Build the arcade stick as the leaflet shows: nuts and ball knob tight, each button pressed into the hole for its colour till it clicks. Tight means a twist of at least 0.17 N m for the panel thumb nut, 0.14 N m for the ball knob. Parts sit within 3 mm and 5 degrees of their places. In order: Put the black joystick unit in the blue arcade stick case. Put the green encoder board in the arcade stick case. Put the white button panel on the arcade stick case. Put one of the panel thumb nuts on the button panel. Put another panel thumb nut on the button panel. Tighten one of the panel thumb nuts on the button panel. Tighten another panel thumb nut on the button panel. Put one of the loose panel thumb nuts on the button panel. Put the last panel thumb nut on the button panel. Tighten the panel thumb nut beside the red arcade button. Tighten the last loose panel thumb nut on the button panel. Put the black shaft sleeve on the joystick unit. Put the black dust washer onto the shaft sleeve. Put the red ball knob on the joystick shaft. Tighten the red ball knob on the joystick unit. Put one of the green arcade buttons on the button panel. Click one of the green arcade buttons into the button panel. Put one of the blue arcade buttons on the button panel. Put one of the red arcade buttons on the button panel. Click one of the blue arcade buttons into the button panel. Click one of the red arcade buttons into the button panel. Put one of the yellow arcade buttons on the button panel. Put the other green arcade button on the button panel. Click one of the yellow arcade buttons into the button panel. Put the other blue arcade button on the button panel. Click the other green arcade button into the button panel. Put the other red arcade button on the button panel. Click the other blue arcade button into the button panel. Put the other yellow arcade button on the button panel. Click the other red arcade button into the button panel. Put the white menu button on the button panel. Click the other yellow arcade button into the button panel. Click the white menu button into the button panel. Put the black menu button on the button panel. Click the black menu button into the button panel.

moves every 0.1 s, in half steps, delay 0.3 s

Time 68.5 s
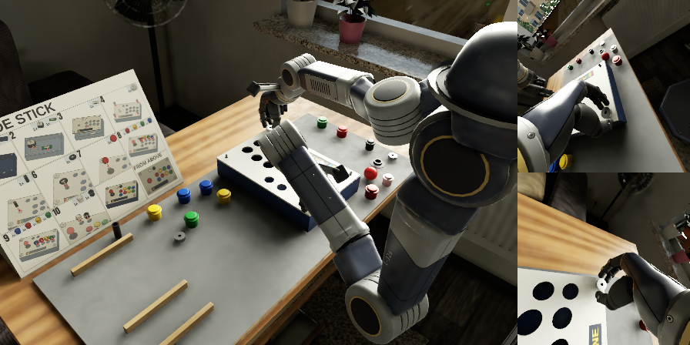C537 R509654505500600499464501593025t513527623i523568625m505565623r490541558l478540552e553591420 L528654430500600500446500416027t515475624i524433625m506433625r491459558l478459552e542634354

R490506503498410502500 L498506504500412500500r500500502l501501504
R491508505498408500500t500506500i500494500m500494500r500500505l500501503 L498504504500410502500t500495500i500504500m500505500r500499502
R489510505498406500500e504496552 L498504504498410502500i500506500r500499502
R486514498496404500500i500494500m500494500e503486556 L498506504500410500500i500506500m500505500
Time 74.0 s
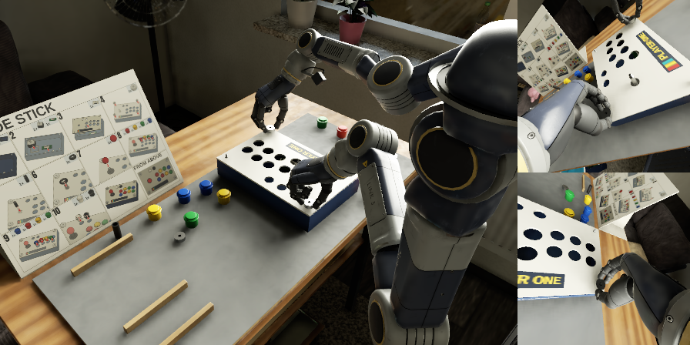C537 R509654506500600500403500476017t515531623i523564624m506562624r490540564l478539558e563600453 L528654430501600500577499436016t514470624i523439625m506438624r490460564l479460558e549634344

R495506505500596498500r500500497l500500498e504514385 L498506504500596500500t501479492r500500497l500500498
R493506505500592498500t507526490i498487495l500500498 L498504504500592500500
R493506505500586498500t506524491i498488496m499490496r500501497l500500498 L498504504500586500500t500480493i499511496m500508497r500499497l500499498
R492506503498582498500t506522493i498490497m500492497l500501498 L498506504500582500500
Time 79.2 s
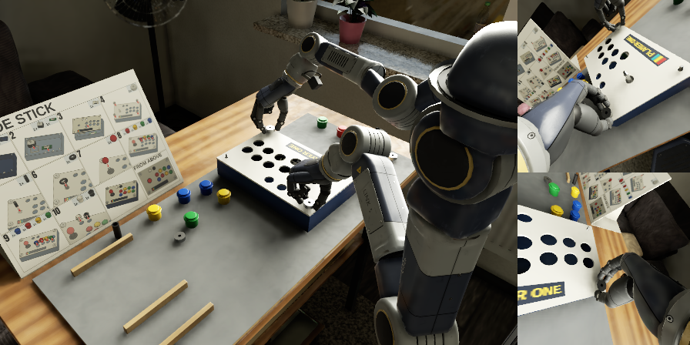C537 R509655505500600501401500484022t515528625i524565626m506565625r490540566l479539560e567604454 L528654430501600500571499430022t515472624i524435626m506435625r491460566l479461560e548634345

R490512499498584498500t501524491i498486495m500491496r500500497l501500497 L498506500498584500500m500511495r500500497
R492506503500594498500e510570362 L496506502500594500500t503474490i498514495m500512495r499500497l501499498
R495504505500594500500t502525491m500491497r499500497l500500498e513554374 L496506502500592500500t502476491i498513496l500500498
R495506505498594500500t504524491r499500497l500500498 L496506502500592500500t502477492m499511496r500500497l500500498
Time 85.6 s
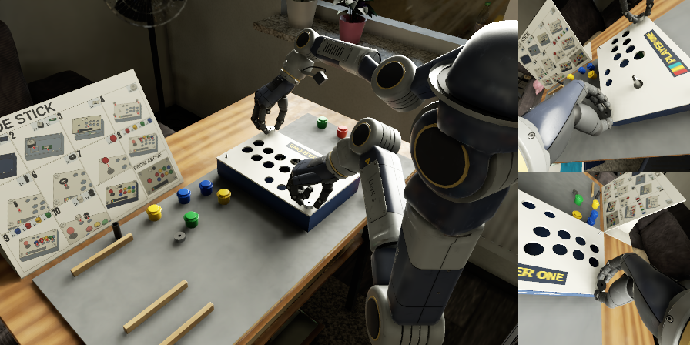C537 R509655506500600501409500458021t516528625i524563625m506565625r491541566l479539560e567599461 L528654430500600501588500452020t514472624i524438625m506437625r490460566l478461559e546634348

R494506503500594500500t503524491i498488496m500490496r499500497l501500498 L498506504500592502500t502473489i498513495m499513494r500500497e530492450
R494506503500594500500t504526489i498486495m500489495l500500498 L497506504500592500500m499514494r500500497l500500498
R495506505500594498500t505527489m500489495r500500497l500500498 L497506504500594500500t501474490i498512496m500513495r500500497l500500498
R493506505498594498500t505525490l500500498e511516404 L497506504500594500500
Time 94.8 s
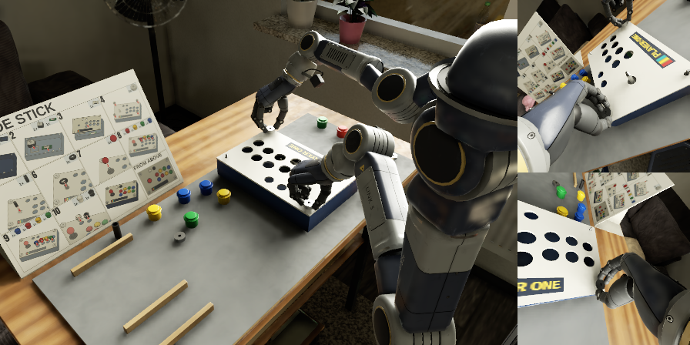C537 R509655506500600500401500485016t514532623i524563625m506561623r490540564l479539558e567603454 L528655430501600500570499429016t515469624i523438625m505439624r490460563l479461557e549634344

R494508503500596500500t507526490i497485495m500489496r500500497l500500498e518530395 L498506504500594500500t500479492i498509497m500510496l500499498
R492508503500594500500t507525491i497485495r500500497l500500498e511516408 L498506504500594500500t499482494i498507498m500508497r500499497l500499498
R492508503500592500500t507523491m500490496l500500498 L497506504500592500500t499484495i499506498m501506497l500499498
R490510503498592500500t507522492i498486495m500492496r499501498l500501498 L497506504500592500500t498486496i499506498r500499498
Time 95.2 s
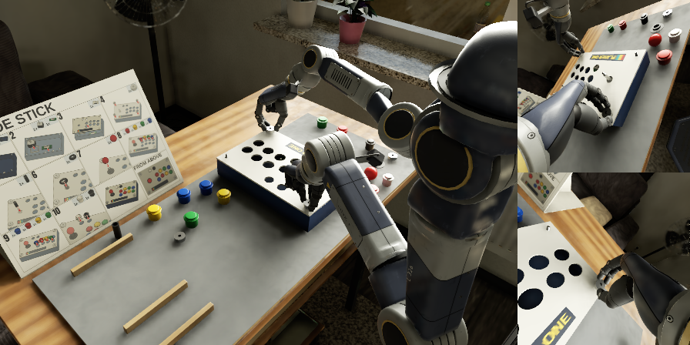C537 R509654506500600500410500544014t512533623i524562625m506561623r491540561l479540555e567611435 L528654430500600499517499401015t516469624i524439625m505439625r490460560l479461554e552634343

R490510503498592498500t506519493i498488496m500493497r499501498 L498506504498592500500t498488496i499505498m500505497r500499499l500499499
R488510503500592498500t505516495i498490497m500495498e478474468 L498506504498590500500t498490497i499504499m500505498
R486512502500566498500t502507498i499495499m500497499r501500500e484480472 L497506504498564500500t500495499i500502500m500502500
R486510502500528498500t500501500i500501500m500501500r501499501l500499501 L497506504498528500500t501500500i500499500m500499500r500501501l500501500
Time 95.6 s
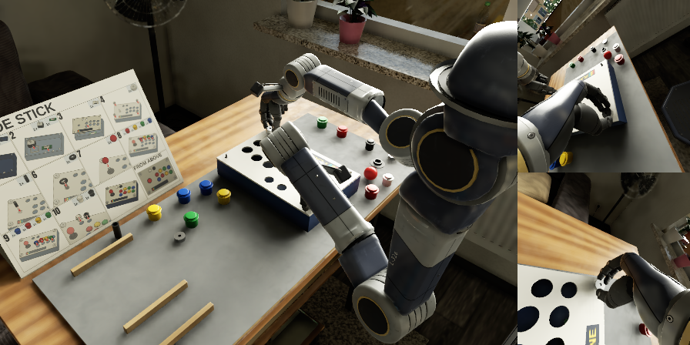C537 R509654506499600499468500595015t513532623i524562625m506560623r490540558l479540552e564609426 L528654430500600500442500419016t515470624i524438625m506439625r490459557l478459552e545634354

R489508505500482500500t501499500i500502500m500502500 L498506504498482500500t500501500i500499500m500498500
R491510505500440500500t501498500i500503500m500503500 L498506502498440498500t500503500i500497500m500497500
R495506505500420498500t501497500i500504500m500503500 L498506502498418498500t500503500i500496500m500496500
R497504504502414500500t501494500i500505500m500506501r500500502l501500502e549554470 L498506502500414500500t500506500i500495500m500493500r500500502l500500502
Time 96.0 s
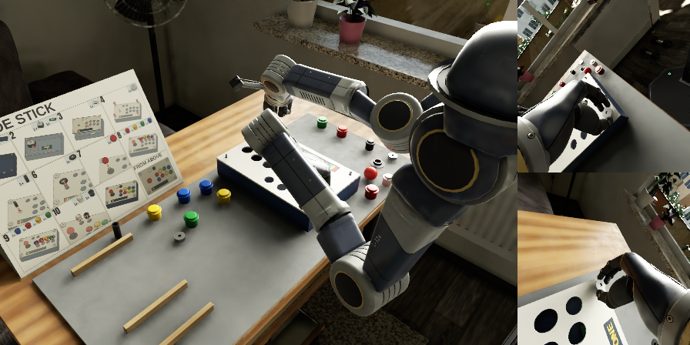C537 R509655505500600500505500600017t512530624i524563625m506561624r491540558l479540552e559603428 L528654430499600501416500446018t515471624i524437625m506438625r490459557l478459551e537632364

R497506504500412500500t502495500i500504500m500507501l501499502 L498506502500412502500t500504500i500496500r500500504l501501503
R495506505500410500500i500503500m500504501r499501504l500500504 L498504504498410500500t500502500r500501504
R493508505498408500500r499500504 L497504504500410500500r500499504l501501505
R493510505498408500500l500500502 L498506504500410502500r500499504
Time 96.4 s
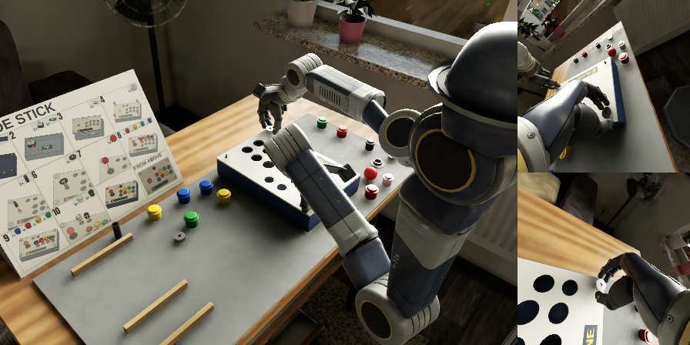C537 R509655506500600500446500584028t513525624i524568625m506567624r491540559l479539554e565609426 L528655430500600500464500407029t515476624i524432625m506432625r490460559l478460553e546634353

R493510505498408500500t500504500i500495500m500496500r500500504l500500503 L498506504500410500500t500494500i499505500m500504500r500499504l500500504
R490514501496406500500t500509500i500495500e502490548 L498506504500410500500
R487520493494404499500t500508501i500495500m500496500e499478555 L498506502500408500500t500495500i500505500m500504500
R484526486492404497500t500503500i500495500m500496500e501470560 L498506502498408500500t500495500i500505500m500504500
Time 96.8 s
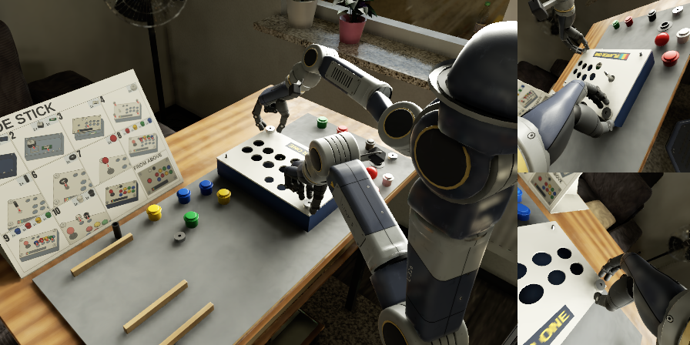C537 R509654506500600501408500539032t515523624i524570625m506570625r490540563l479539557e567611436 L528655430500600499524499403032t515477624i524430625m506430625r490460564l479461557e552633342

R486530482490424497500t500497500m500496500e501478540 L498504504498430502500t500500499m500504500
R484530482490462497500t500504499i500499500m500499500 L497504504498468502500t501495499i500502500m500501500
R484526486492510497500t501515496i499495498m500495498r500500498l501500499 L498506502498516500500t502483495i499506498m500505498r500500498l500500498
R489518493496560497500t503527491i498489496m499490495r500500497l501500497 L498506500498562500500t503474491i498510496m500509496r500500497l501500497
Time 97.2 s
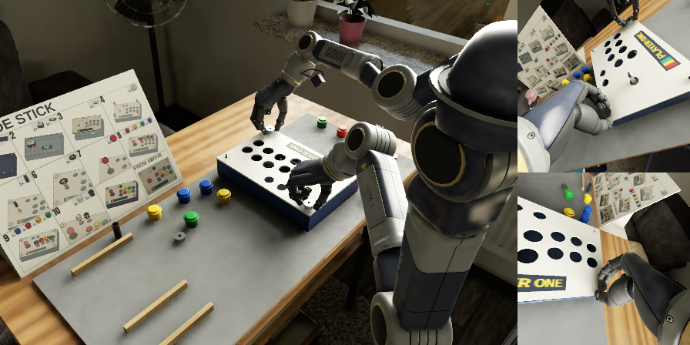C537 R509655505500600501405501470021t515528625i524564625m506565625r490540566l478539559e567602456 L528655430501600500580499440021t515472625i524436625m506435625r490459566l478461559e548634345

R492512499498588498500t503527490i498487495m499490495r500500497 L496506500498588500500t503472489i498511495m500510495
R494506503500594500500t504527489i498486495m500491496r500500497l501500497e512566366 L494506503500594500500t502474490i498512495m500512495r500500497l501499497
R492506503500594500500t504525490r500500497 L494504503500594500500t501476491r500500497
R493506505498594498500t505523491i497488496m500492496r500500497l500500498 L494504503500594500500l500500498
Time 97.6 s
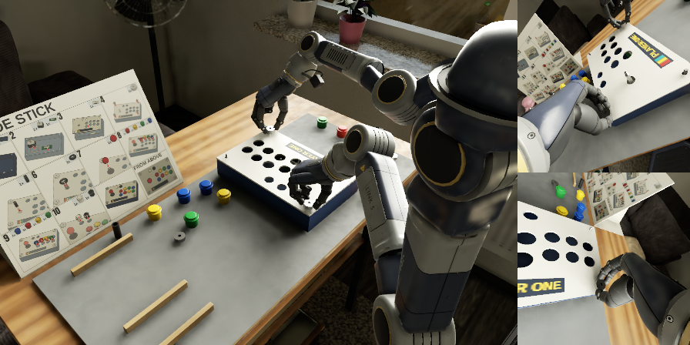C537 R509655506500600500403500478016t514531624i524563625m506562624r490540565l479539558e567604454 L528655430500600500576500435016t516469624i523439625m506437625r490459564l479461558e549634344

R495506505498596498500t506521492i497489496r500500497l500500498 L495506505500596500500t500476491i499512496m499510495r500500497l500500498
R493506505500596498500t506519493i497490496m500493497l500500498e509514408 L495504505500596500500t500478492i499511497m499510496l500500498
R493506505502594500500t505518494i498490497m500494498r500501497l500501498e501502421 L495504505502594500500t499479492i498509497m499509496r500499497l500499498
R491506505500592500500t504517494l500501498 L495504505502592500500t499481493m499508497
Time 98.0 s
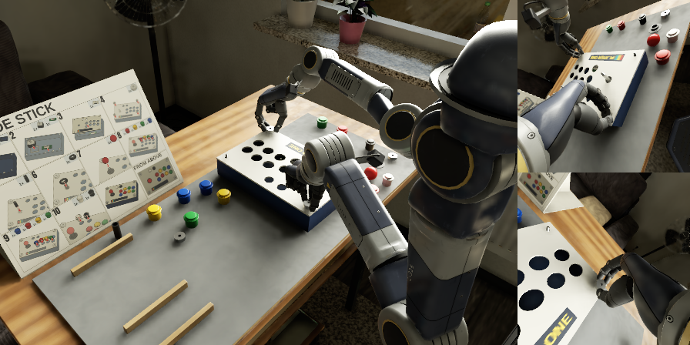C537 R509655506500600500411500546015t513532624i525563625m506562624r490540561l479539555e568612435 L528655430500600499516499401015t517469624i523439624m507438624r490459561l479460555e552633343

R491508505500592498500t504518494 L495504507500592500500t499482494i498508497m500507497r499499498l500499499
R489508505500590498500r499501499l500501499 L495504507500590500500t499483494l500499499
R488508503500562498500t504517495m500495498 L495504507500562498500t498483495r499499499
Rr500501499l500501499 L497504508500526498500e512504497
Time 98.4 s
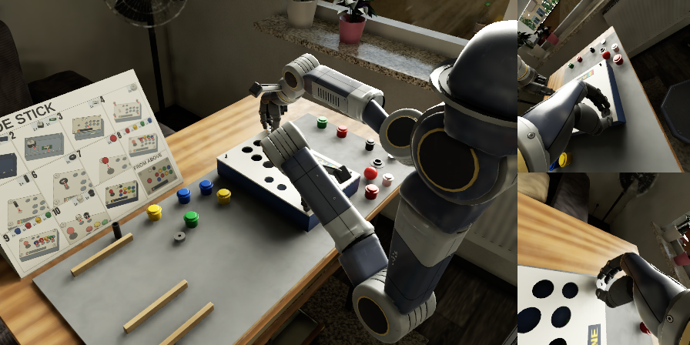C537 R509655505499600499469501595016t514532624i524563625m505562624r490541558l479540552e564609426 L528655430499600500441499419016t516469624i523439625m506438624r491459558l479459552e545634355

R490508503500506498500 L497504506
hold
Rt505511497i498493498m501497499r499501499
R489510505500500500500t505510497i498494498m501498499
